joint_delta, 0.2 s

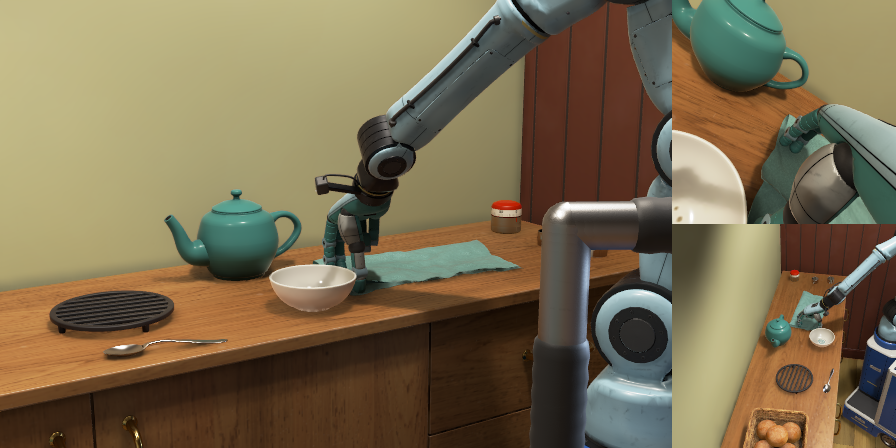R joints -59 -13 27 118 -56 28 85, 568 400 18, 2 0 -100, 94 34 2, 94, tips 18 0 148, 28 112 149, 8 112 149, -11 48 78, -25 46 71. Camera -922 397 433, 98 1 -22, 1 -100 -1

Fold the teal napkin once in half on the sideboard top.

R506513479504545500455499t500500500i500500500m500499500r500500500l500500500
